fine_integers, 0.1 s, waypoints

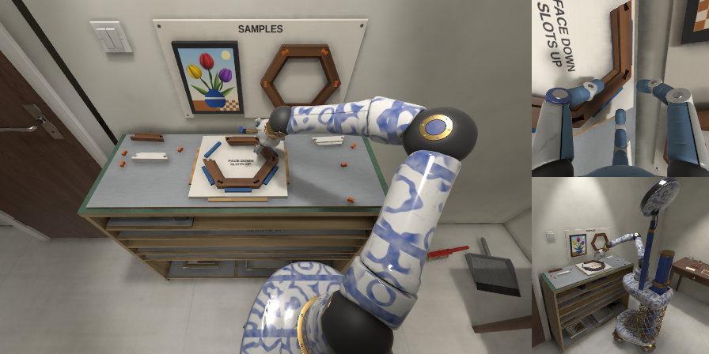R 639 159 99, 59 22 -78, 74 -51 43, 54, tips 0 -35 147, 30 18 146, -31 18 146. Base. Head 0 52. Camera 15 149 662, 62 0 -78, 0 -100 0
63933,15874,9878,24325,14742,9934,5440,0,-3536,14673,3007,1764,14649,-3059,1777,14643,0,0,0,-7,8999

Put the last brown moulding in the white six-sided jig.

63958,15997,9757,24320,14745,9919,5470,0,-3544,14664,3032,1696,14652,-3039,1779,14647,303,2775,1,-34,9002
